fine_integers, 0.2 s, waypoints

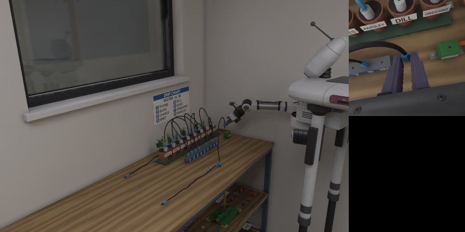R 873 -132 1003, 67 15 -73, 22 -98 0, 13. Base. Camera -434 1386 1660, 75 -60 -28, -63 -77 -3
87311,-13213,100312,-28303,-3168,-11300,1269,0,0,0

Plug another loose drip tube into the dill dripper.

92324,-12171,100404,-28254,-3013,-11480,0,7,7,2
